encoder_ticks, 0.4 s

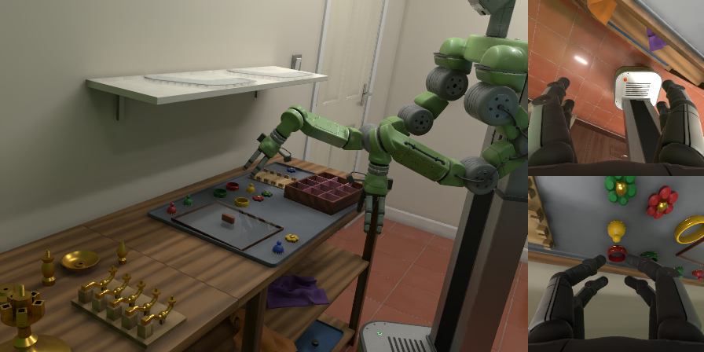R joints -12 33 16 58 141 91 83, 750 -105 94, 53 -9 -84, 15 99 -1, 26, tips 18 -21 146, 18 21 146, -18 21 146, -18 -21 146. L joints 4 -55 89 78 121 146 -153, 363 218 86, 0 0 -100, 0 -100 0, 126, tips 18 74 147, 18 -74 147, -18 -74 147, -18 74 147. Torso joints 708. Base. Camera 688 1586 657, 1 -95 -33, -99 -4 11
1911,2426,2231,2706,3657,3084,2993,26,18,-21,146,18,21,146,-18,21,146,-18,-21,146,2094,1419,3061,2937,3430,3708,313,126,18,74,147,18,-74,147,-18,-74,147,-18,74,147,708,0,0,2048

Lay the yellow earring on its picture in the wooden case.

1907,2440,2212,2689,3654,3057,3039,26,18,-21,146,18,21,146,-18,20,146,-18,-20,146,2094,1418,3061,2937,3430,3708,312,126,18,74,147,18,-74,147,-18,-74,147,-18,74,147,708,0,0,2048
